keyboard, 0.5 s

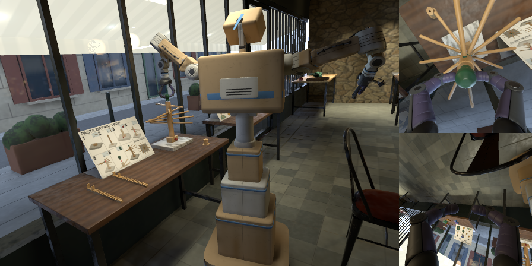R 860 245 1333, 4 84 55, -81 34 -47, 23, tips 0 -20 130, 0 19 130. L -253 220 1745, 0 100 0, -82 0 -57, 30, tips 0 24 130, 0 -22 130. Base. Camera 582, -2 28 96, 100 8 0

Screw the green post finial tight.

R> x1 L> a3 s1 e58 x15
